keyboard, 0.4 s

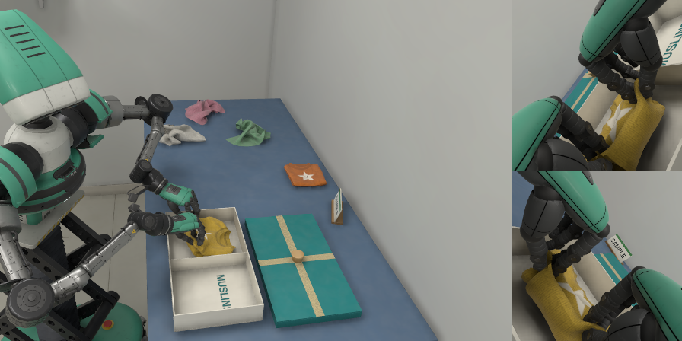R -130 920 1080, 33 93 15, 68 -35 64, 1, tips 16 38 125, 22 53 127, 4 54 125, -13 48 121, -28 49 109. L -153 921 1170, 36 93 1, -88 34 33, 2, tips 16 -37 124, 22 -54 127, 3 -54 126, -12 -43 119, -27 -49 109. Base. Camera 990, 4 52 85, 100 -7 0

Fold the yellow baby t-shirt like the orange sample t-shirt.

R> a10 f10 s2 k1 j3 x1 L> a10 f10 s2 k1 j3 x2
